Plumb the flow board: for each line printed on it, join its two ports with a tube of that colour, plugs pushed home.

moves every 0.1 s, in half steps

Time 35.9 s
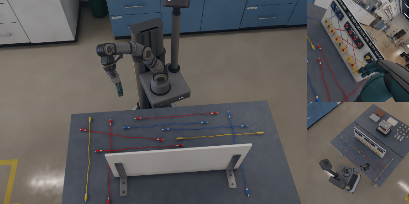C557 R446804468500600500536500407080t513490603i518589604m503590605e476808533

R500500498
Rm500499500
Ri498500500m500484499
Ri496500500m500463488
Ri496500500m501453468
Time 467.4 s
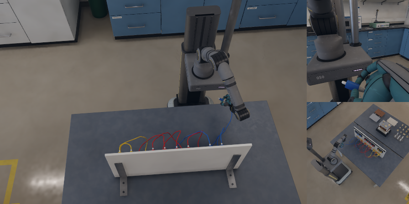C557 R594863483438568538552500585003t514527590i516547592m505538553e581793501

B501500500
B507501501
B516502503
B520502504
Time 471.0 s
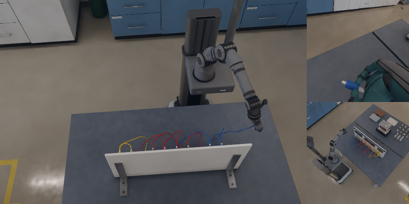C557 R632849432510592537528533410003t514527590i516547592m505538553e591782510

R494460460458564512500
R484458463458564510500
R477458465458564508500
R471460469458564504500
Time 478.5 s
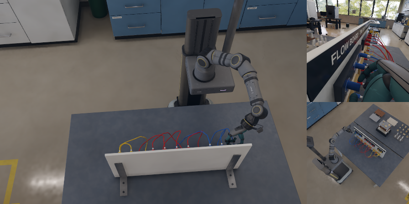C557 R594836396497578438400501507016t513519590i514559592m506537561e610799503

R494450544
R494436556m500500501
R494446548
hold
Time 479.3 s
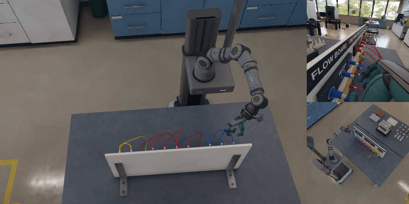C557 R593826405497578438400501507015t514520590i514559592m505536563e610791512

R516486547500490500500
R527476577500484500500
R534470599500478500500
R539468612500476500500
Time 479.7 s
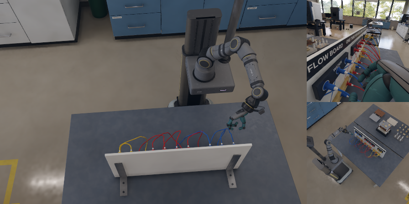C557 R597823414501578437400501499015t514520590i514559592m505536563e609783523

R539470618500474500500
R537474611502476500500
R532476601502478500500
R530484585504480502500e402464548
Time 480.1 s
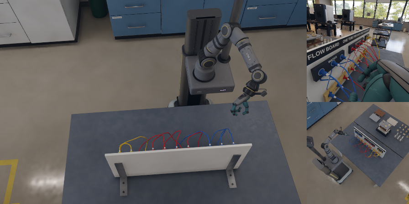C557 R604817432510577437401501486015t514520590i514559592m505536563e596773540

R525486573502482502500e448482556
R520490557502486500500e486496557
R514490537e502502546
hold
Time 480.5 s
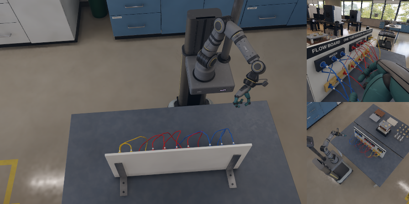C557 R608816443515578439403501477015t514520590i514559592m505536563e590771548

hold
hold
hold
hold
Rt500495500i500505500
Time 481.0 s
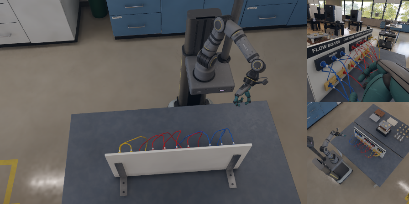C557 R608815443515578439403501477015t514520590i514559592m505536563e590771549

Rt499489501i499511500
Rt499485506i499515506
Rt499485510i499517512
Rt500484512i500515512
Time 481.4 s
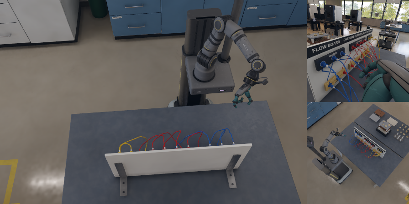C557 R608815443515578439403501477041t513504598i512578601m505536563e590771549

Rt502484507i500511506
Rt501490503i500508501
Rt499494500
hold
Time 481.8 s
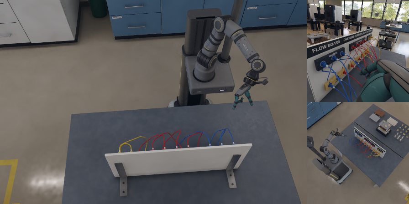C557 R608815443515578439403501477059t513490603i513588604m505536563e590771549

Rt499499500
hold
hold
hold
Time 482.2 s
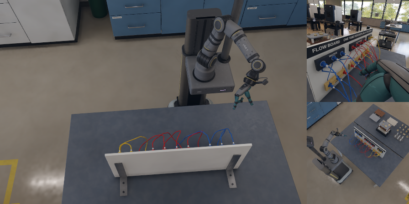C557 R608815443515578439403501477059t512490603i513587604m505536563e590771549

hold
hold
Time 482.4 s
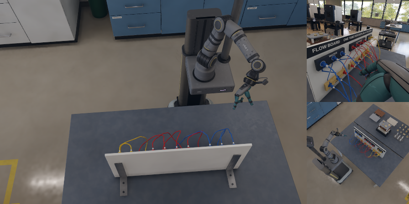C557 R608815443515578439403501477059t512490603i513587604m505536563e590771549

hold
hold
hold
hold
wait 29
done
